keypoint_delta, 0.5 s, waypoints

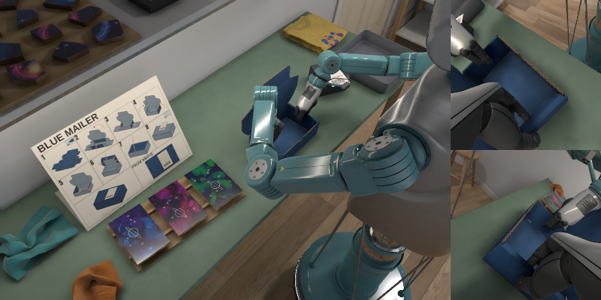R 287 1038 1003, -1 100 9, -72 6 -70, 0, tips 14 39 124, 16 57 124, 6 46 62. L 139 1028 858, -32 89 -32, -63 -45 -63, 11, tips 15 -30 123, 15 -69 125, 7 -44 70. Base. Camera 1856, 1 77 63, 100 -1 0

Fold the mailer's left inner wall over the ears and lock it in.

R502503504501500500501500500t509530484i505476489m500499501 L498501499508505506493496492t501498499i504507501m500500500 B500500500
